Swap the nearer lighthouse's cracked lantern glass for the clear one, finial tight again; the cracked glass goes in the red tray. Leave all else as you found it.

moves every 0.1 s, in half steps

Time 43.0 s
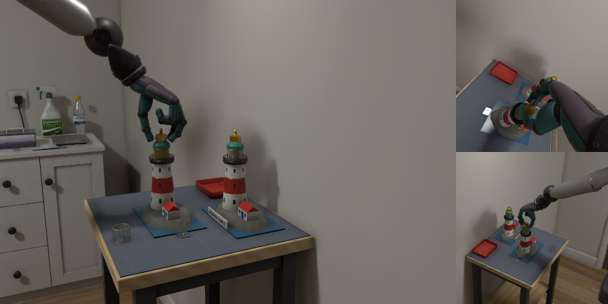C513 R463541470498600500597502526031t515524624i523570625m506570626r490541566l478539560e368440438

R500496498498596498500
R500494498498602496500e455546639
R502492500498614496500
R502492498498630498500
R502492500496642498500
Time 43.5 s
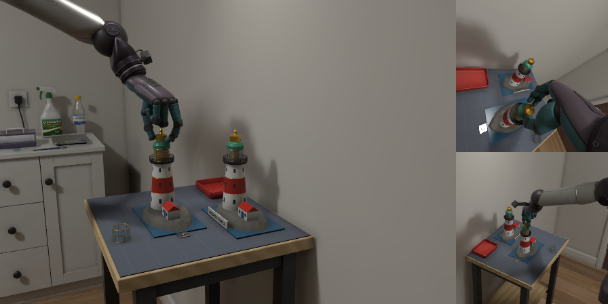C513 R464541469499600502590502456031t515524624i523570625m506570626r490541566l478539560e360449463

R500494500496648498500
R498496502496650500500
R496498500498648500500t500503500i500497500m501496500
R496500500498640502500t500505500i500495500m501494500
R496500500498628502500
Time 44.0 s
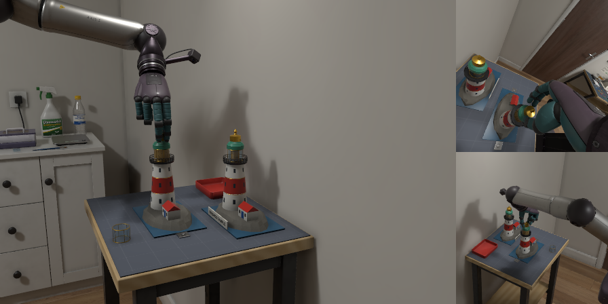C513 R464540469501600501520501402028t515525624i523569625m506568626r490541566l478539560e373471480

R496500498498594502500t500505500i500495500m500494500
Rt500504500i500495500m500494500
R494498498500524502500t500499500i500495500m500499499
R496498498i500495500
Rt500503500i500499500m499497499
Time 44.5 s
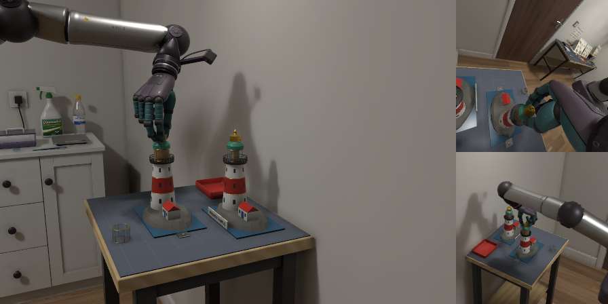C513 R464541470501600500470500405021t515527625i524561626m507564626r490541566l478539560e383479478

Rt501508498i500498499m499494499l501500499
R498500498500486500500t501513497i499496498m499492498r500500497l501500497
R498500498500454500500
R498498498500418500500r500500497
R498498498500386500500r500500497l501500497
